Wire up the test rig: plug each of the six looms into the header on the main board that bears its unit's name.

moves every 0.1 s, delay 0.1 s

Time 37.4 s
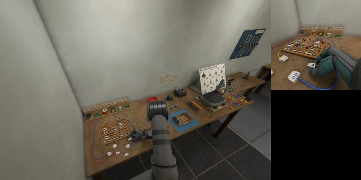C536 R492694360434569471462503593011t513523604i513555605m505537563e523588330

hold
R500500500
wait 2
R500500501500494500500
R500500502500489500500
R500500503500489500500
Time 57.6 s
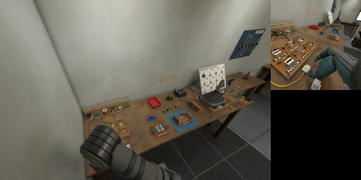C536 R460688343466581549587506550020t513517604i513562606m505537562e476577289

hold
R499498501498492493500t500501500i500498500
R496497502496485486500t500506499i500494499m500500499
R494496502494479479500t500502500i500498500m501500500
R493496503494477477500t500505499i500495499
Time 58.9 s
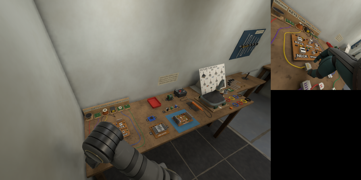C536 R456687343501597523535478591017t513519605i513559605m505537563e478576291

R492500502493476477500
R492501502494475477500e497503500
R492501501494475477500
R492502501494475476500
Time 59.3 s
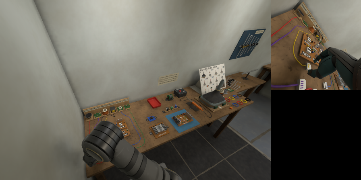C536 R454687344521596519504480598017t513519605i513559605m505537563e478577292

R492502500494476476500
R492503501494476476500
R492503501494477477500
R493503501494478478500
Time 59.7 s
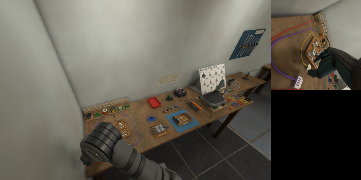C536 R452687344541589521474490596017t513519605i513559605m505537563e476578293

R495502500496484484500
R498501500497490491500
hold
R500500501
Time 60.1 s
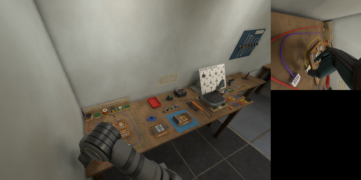C536 R450688344552582525457500590017t513519605i513559605m505537563e476580294

R500500501500500500500
hold
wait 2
R506502504
R510504508500499500500
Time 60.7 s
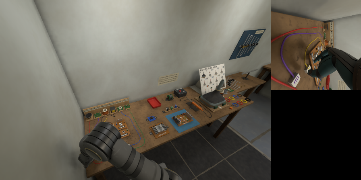C536 R450688344552582525456500590017t513519605i513559605m505537563e476580294

R513507510
R511508509
R509509503
R506508499
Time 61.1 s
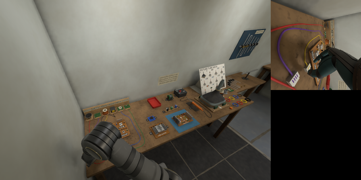C536 R453690346552582525456500590017t513519605i513559605m505537563e476580295

R505506495
R505504493
R506502491
R506501491
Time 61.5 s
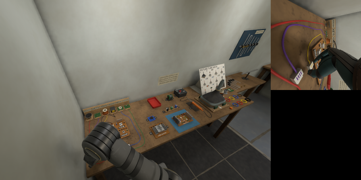C536 R455692345552582525456500590017t513519605i513559605m505537563e475581295

R504501494
R501502499
R500504502
R500506502
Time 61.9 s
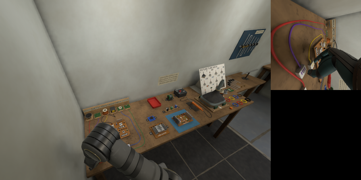C536 R456693343551582525456500590017t513519605i513560605m505537563e475581294

hold
hold
hold
hold
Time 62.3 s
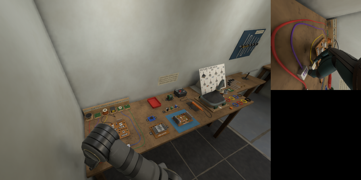C536 R456694343552582525456500590017t513519605i513560605m505537563e474582294

hold
Rt500506500i500496500
hold
Rt500506500i500496500
Rt500505500i500496500
Rt500503499i500497499
Rt501508498i501492498m500500498
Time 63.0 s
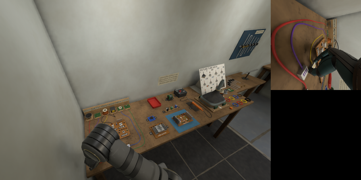C536 R456694343552582525456500590011t513524605i513557605m505537563e474582294

Rt501513496i502486496m500500497
Rt501514495i502486496
R499497500501502503500t501515495i502486496m500500497
R496492500503507509500m500500497
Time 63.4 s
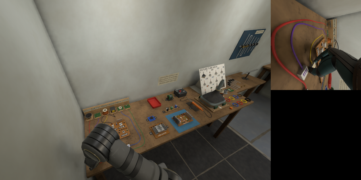C536 R456694343552582525456500590009t513525604i513555605m505537560e474582294

R492487499506512516500
R490484500508517522500m500500497
R489482501510519525500
R491480503510521527500
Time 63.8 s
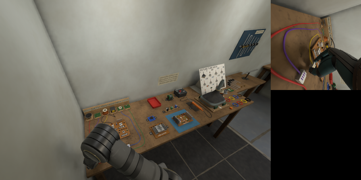C536 R453691343543587525466490593008t512525604i513556605m505537557e475581293

R494478505510521527500t502514496m500500498
R497476508510522528500
R501477512510522527500e506490492
R505478516510522527500m500501498
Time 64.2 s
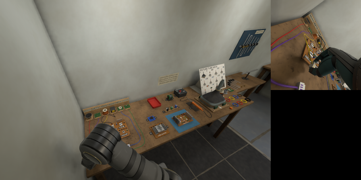C536 R450685344522594527493474596009t512525604i513555605m505537555e476577291

R509480520510521527500
R512481523511521527500
R515483525511521527500
R516484527511522528500
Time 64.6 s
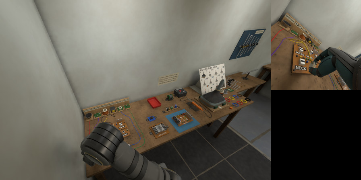C536 R451678350501594535525466591009t512525604i513555605m505538553e478574289

R519485529510522528500
R521485530510522528500
R524487531510521527500
R527489533511521527500
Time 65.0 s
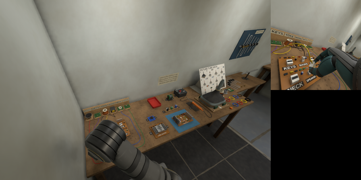C536 R456673359483586548555468577009t512525604i513555605m505538553e480573291

R530493535511521527500
R534497536511522528500
R533505538510522528500
R528517541510522528500
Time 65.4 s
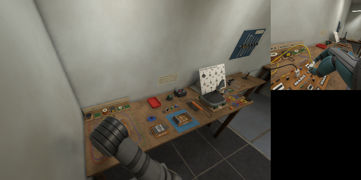C536 R464670370472573562579480558009t512525604i513555605m505538553e481574295

R519528537508518523500
R511536528506512515500
R506533516
R502523508
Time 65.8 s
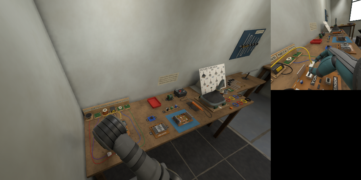C536 R472676382469558575592499539009t512525604i513555605m505538553e479582303

R501511503
hold
hold
Rt503514496
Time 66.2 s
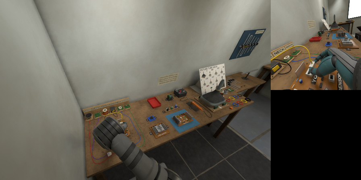C536 R472682384469557576593500537009t512525604i513555605m505538553e477588305

hold
hold
R498501505500501498500
R495504510500501496500
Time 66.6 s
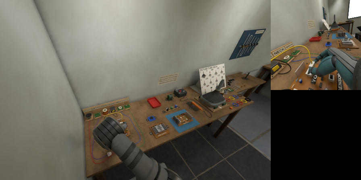C536 R472682384469557576593500538009t514525604i513555605m505538553e477588305

R494507513500502495500
R494510512500502495500
R496509508
R498507504
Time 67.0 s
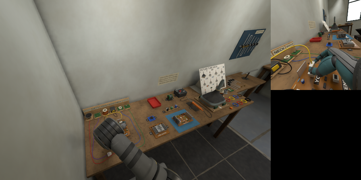C536 R471684387473558577593496536009t514525604i513555605m505538553e476591307

R500505502
R501503501499500500500
R501501501493500497500
R500499501486500494500
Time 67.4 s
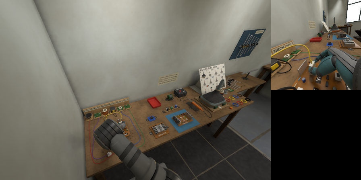C536 R470686388475559577593494535009t514525604i513555605m505538553e475594308

R500498502480500492500
R500498502477500491500
R499498503476500491500
R499498503476500491500t499514496i502485496
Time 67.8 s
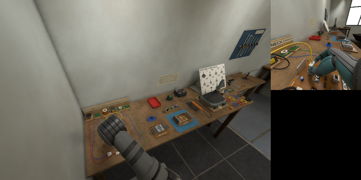C536 R470686388480573566593494536009t515525604i513555605m505538553e479590310

R499498503476499490500
R499498503476499490500
R499499503476499490500
R500499502477500491500
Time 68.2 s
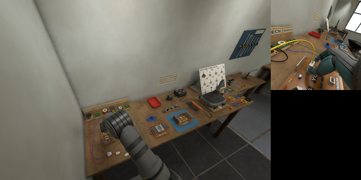C536 R470686388488589545592493538009t515525604i514555605m505538553e485588315

R500501501483500494500
R500503500
hold
hold
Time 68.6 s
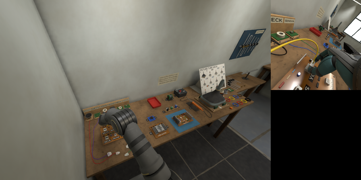C536 R470686388495596526592494539009t515525604i514555606m505538553e488591320

hold
R502505498507499502500t498517494i501482493
R502507496513498504500t500527488i504472487m500500501
R502507496510498502500t501531485i505469484
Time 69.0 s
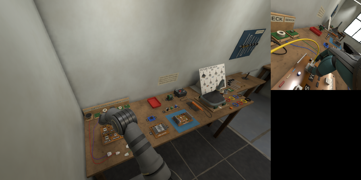C536 R470686388495596526592494539009t515525604i514555605m505538553e488591320

R500506499500499499500t501533484i506468483
R499506503490500495500m500500499
R498506505486500494500t501531485m500500499
R499507503493500497500
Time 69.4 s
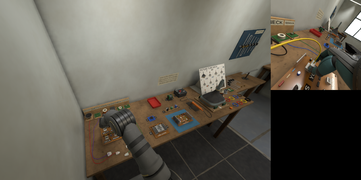C536 R470687388494595531591493540008t515526604i513555605m505538553e487590319

R501509499503500502500e494502496
R502510496512500505500
R502511495514500506500
R501511498506500503500t503532484i505468484
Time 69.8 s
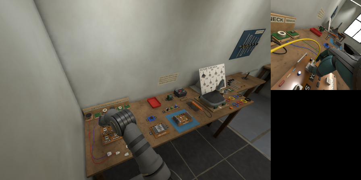C536 R470687388495595529591493540007t514526604i514555605m505538552e487591319

R499509502496500499500
R498509505487500495500
R498508506485500494500
R499509504493500497500
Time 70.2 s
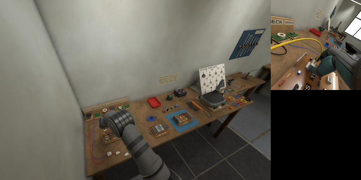C536 R470687388494595532591492540007t515527604i513555605m505538552e486591319

R500509501502500501500
R501509499506500503500
hold
hold
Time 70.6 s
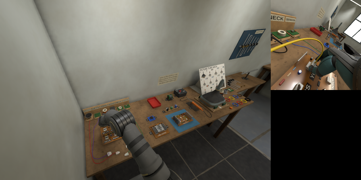C536 R469688389495596529591492540007t514527604i513555605m505538552e486592320

hold
hold
R499508503492500497500t503534482i507465481
R499507505486500495500t503536480i507464479
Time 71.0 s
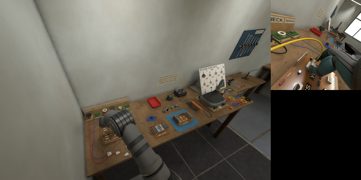C536 R470688388494595530591493540007t515527604i513555605m505538552e486592319

R499508505488500496500i507463479
R500509503497500499500
R501510500506500503500
R501510498511500505500
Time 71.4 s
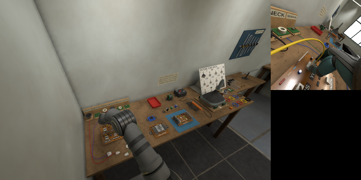C536 R469688389498598521591493541007t514527604i513555605m505538552e488594322

R501510500505500502500
R500509502496499498500
R499508504487500495500
R499508505485500494500
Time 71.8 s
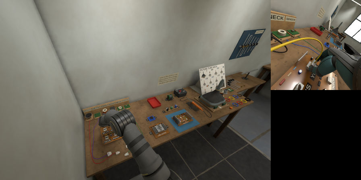C536 R469688389496597526591493541007t514527604i513555605m505538552e487593320

R499508503493500497500
R501508500503500501500
R502508497512500505500
R502509497514500506500
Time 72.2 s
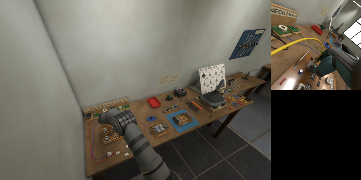C536 R469689389499598519591493541007t514527604i513555605m505538552e488596322

R501508498506500503500
R500507501497500499500
R500507502493500497500
R500507501494500498500
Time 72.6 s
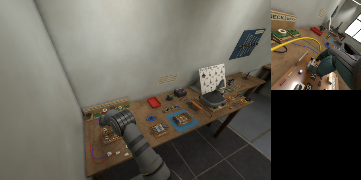C536 R469689389496597526591493541007t514527604i513555605m505538552e487593320

hold
hold
hold
R501503500
R501500500
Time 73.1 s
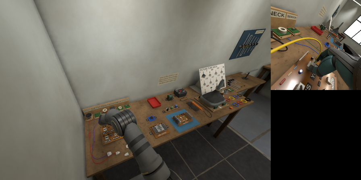C536 R469689389497597522591494541007t514527604i513556605m505538552e488594321

R501499500
R501498500
hold
hold
hold
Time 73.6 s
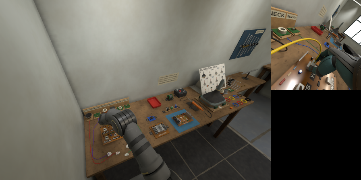C536 R470688388497598522591494541007t514527604i513555605m505538552e488593321

R501500500t501520492i503479492
Rt500501500i500499500
R501501500t500499500i500501500
Rt500499500i501502500
Rt500499500
R502499499t500498500i500502500
R507490493t499492500i500505500m500499504
